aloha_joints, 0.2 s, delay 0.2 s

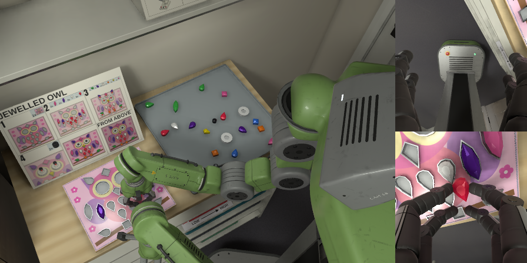R joints -2 -9 42 75 126 139 -73, 477 -183 52, -1 -1 -100, -93 -38 1, 18, tips 18 -17 147, 18 17 147, -18 13 145, -18 -13 145. L joints -32 -33 86 58 124 143 -114, 389 6 135, 0 0 -100, 0 -100 0, 126, tips 18 74 147, 18 -74 147, -18 -74 147, -18 74 147. Torso joints 744. Base. Camera 291 284 1224, 2 -54 -84, -99 -11 5
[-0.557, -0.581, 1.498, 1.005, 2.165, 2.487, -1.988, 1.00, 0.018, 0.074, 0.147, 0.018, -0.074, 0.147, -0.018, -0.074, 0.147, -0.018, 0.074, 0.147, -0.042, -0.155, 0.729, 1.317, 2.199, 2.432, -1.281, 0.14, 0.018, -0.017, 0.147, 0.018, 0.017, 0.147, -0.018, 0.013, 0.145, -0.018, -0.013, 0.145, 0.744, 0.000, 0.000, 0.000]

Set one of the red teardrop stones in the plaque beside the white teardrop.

[-0.557, -0.582, 1.498, 1.007, 2.166, 2.488, -1.988, 1.00, 0.018, 0.074, 0.147, 0.018, -0.074, 0.147, -0.018, -0.074, 0.147, -0.018, 0.074, 0.147, -0.124, -0.076, 0.659, 1.287, 2.242, 2.383, -1.141, 0.03, 0.018, -0.014, 0.146, 0.018, 0.012, 0.145, -0.018, 0.013, 0.145, -0.018, -0.013, 0.145, 0.744, 0.000, 0.000, 0.000]
